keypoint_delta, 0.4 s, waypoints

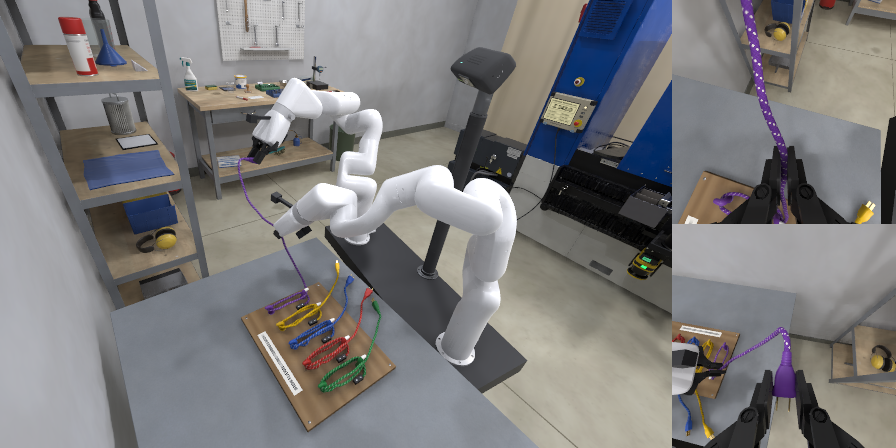R -230 437 1016, -47 73 -50, -73 0 68, 23. L -131 632 857, -51 77 39, 61 0 79, 6. Camera 858, 4 56 82, 100 -8 0

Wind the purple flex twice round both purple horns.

R521527455501501504532501468 L443532402482503473495503478
